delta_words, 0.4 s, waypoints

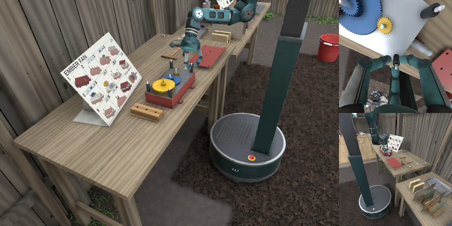R 72 618 1125, 1 100 -1, 48 0 88, 24, tips 0 -20 153, 17 10 152, -18 10 153. Base. Camera 1543, -4 64 77, 100 6 0

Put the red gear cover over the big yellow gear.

R right 2 up 44 away 26 tipaway 0 open 42t500477500i521512500m481511500 B500500500
